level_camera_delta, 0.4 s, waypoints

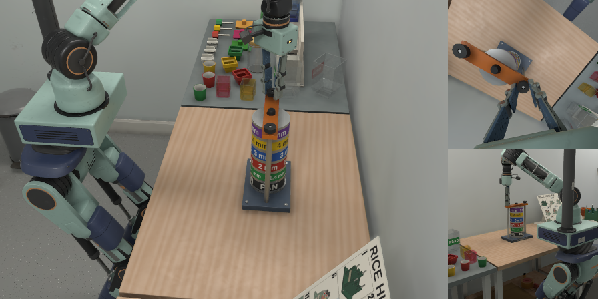R 114 651 1041, 0 100 0, -65 0 76, 28. Base. Camera 934, -1 64 77, 100 2 0

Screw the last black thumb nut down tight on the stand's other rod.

R500499500500598501472 B500500500
